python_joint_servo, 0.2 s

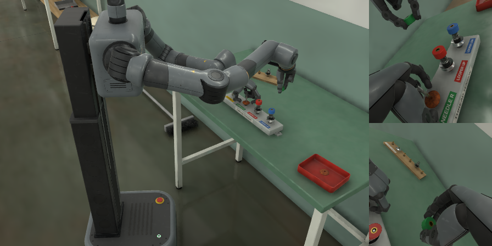R joints 73 30 -61 69 84 -57 -13, 691 25 157, -1 0 -100, 48 88 0, 19, tips 17 26 124, 25 62 125, 6 62 125, -14 43 56. L joints 20 34 -39 111 17 -70 45, 566 101 38, 0 -8 -100, -99 16 -1, 25, tips 17 -18 108, 26 -75 109, 6 -44 75, -13 -41 66. Torso joints 696. Base. Camera 247 -1312 946, 2 81 -58, 100 -4 -1
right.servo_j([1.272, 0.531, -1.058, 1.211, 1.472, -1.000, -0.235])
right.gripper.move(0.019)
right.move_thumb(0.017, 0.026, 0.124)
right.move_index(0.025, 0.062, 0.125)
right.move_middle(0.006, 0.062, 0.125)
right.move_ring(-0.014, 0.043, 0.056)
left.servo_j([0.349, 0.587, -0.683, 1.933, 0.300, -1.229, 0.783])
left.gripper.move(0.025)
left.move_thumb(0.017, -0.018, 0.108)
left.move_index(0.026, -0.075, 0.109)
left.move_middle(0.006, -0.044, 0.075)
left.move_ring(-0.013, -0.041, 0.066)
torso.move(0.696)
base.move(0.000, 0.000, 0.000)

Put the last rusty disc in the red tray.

right.gripper.move(0.005)
right.move_thumb(0.018, 0.040, 0.121)
right.move_index(0.024, 0.052, 0.122)
right.move_middle(0.006, 0.058, 0.123)
right.move_ring(-0.013, 0.043, 0.056)
left.gripper.move(0.018)
left.move_thumb(0.017, -0.023, 0.108)
left.move_index(0.025, -0.069, 0.109)
left.move_ring(-0.013, -0.041, 0.067)
